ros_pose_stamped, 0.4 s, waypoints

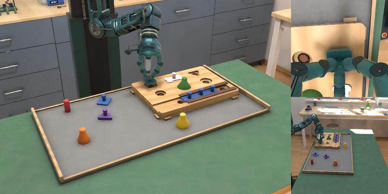R 338 130 88, 1 0 -100, -90 43 -1, 12, tips 0 -14 151, 12 7 151, -12 7 151. Base. Camera 1495 -284 699, -82 28 -50, 33 94 -2
pose: {position: {x: 0.3382, y: 0.1296, z: 0.0878}, orientation: {x: -0.533, y: 0.846, z: -0.003, w: 0.001}}
gripper: {position: 0.0119}
thumb: {thumb_x: 0.0000, thumb_y: -0.0141, thumb_z: 0.1510}
index: {index_x: 0.0124, index_y: 0.0071, index_z: 0.1512}
middle: {middle_x: -0.0124, middle_y: 0.0072, middle_z: 0.1511}
base: {forward: 0.0000, left: 0.0000, turn_left: 0.000}

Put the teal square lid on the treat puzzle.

pose: {position: {x: 0.3372, y: 0.1358, z: 0.0832}, orientation: {x: -0.535, y: 0.845, z: 0.000, w: -0.001}}
gripper: {position: 0.0000}
thumb: {thumb_x: 0.0000, thumb_y: -0.0009, thumb_z: 0.1440}
index: {index_x: -0.0061, index_y: -0.0040, index_z: 0.1392}
middle: {middle_x: 0.0059, middle_y: -0.0038, middle_z: 0.1392}
